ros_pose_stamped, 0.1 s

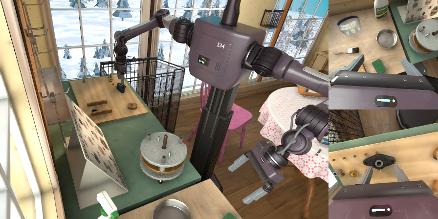R 168 -603 87, 0 0 -100, 41 91 0, 62. L 491 392 259, 44 -36 -83, -64 -77 -1, 110. Base. Camera 1032 481 836, -64 -51 -57, -67 73 11
right_pose: {position: {x: 0.1681, y: -0.6030, z: 0.0869}, orientation: {x: -0.211, y: -0.978, z: -0.002, w: 0.000}}
right_gripper: {position: 0.0621}
left_pose: {position: {x: 0.4913, y: 0.3919, z: 0.2595}, orientation: {x: 0.898, y: -0.326, z: 0.278, w: 0.098}}
left_gripper: {position: 0.1100}
base: {forward: 0.0000, left: 0.0000, turn_left: 0.000}

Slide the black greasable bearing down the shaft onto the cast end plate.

right_pose: {position: {x: 0.1588, y: -0.6149, z: 0.0857}, orientation: {x: -0.218, y: -0.976, z: 0.003, w: 0.000}}
left_pose: {position: {x: 0.4916, y: 0.3922, z: 0.2591}, orientation: {x: 0.899, y: -0.325, z: 0.278, w: 0.098}}
base: {forward: -0.0001, left: 0.0000, turn_left: 0.000}
